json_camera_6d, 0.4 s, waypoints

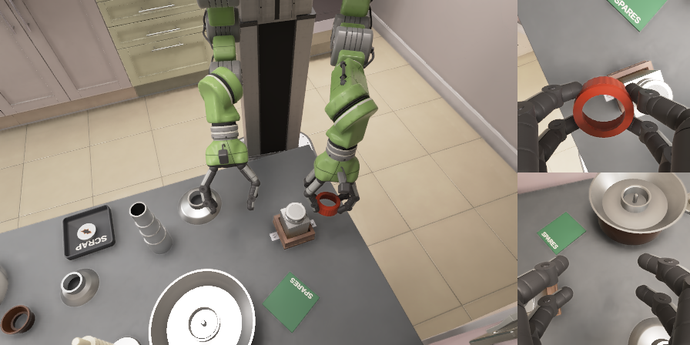R -61 71 734, 8 97 22, -100 8 -3, 68, tips 18 -42 147, 18 42 147, -18 42 147, -18 -42 147. L 163 72 764, -3 75 66, -100 -5 1, 39, tips 19 27 146, 18 -28 145, -18 -28 145, -18 28 145. Base. Camera 828, -2 -57 -82
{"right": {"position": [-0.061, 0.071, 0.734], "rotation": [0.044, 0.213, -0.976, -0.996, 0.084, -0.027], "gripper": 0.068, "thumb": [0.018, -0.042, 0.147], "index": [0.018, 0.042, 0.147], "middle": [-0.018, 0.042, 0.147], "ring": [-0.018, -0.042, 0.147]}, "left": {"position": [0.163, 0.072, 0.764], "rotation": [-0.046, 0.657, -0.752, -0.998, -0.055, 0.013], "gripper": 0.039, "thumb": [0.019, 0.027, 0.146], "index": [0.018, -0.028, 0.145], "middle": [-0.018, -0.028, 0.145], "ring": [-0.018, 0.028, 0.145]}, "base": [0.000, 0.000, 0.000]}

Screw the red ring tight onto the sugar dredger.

{"right": {"position": [-0.127, 0.065, 0.723], "rotation": [-0.051, 0.212, -0.976, -0.999, -0.025, 0.046], "gripper": 0.068, "thumb": [0.018, -0.043, 0.147], "index": [0.018, 0.042, 0.147], "middle": [-0.018, 0.042, 0.146], "ring": [-0.018, -0.041, 0.147]}, "left": {"position": [0.099, 0.078, 0.773], "rotation": [-0.164, 0.793, -0.587, -0.986, -0.129, 0.101], "gripper": 0.025, "thumb": [0.017, -0.003, 0.133], "index": [0.024, 0.016, 0.122], "middle": [-0.013, 0.016, 0.122], "ring": [-0.012, -0.014, 0.125]}, "base": [0.000, 0.000, 0.000]}
